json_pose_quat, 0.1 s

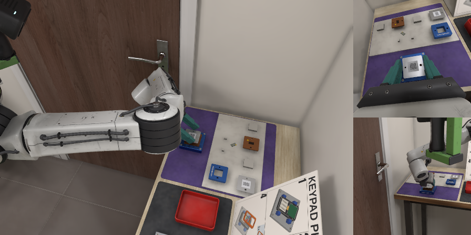R 850 -102 55, 44 -60 -67, -81 -59 0, 55. Base. Camera 423 -547 829, 41 52 -75, 79 -62 0
{"arm": {"position": [0.850, -0.102, 0.055], "rotation": [0.187, 0.814, -0.414, 0.363], "gripper": 0.055}, "base": [0.000, 0.000, 0.000]}

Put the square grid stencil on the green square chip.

{"arm": {"position": [0.853, -0.105, 0.052], "gripper": 0.049}}
